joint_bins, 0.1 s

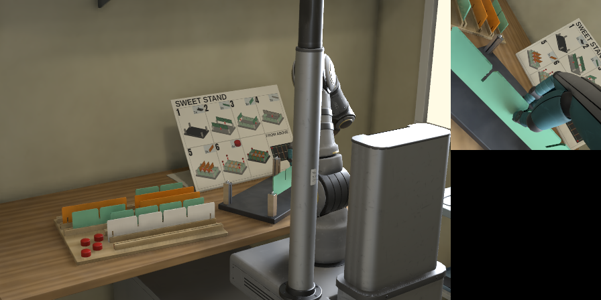R joints -4 14 -55 119 65 59 -114, 401 -187 965, 9 1 -100, 90 43 9, 0, tips 13 32 104, 18 43 105, 4 43 105. Torso joints 530. Base. Camera -1020 942 1597, 81 -50 -30, -53 -85 0

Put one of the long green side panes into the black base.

129 129 128 128 129 129 127 0 128 128 128 128 128 128 128 128 128 128 128 128 128
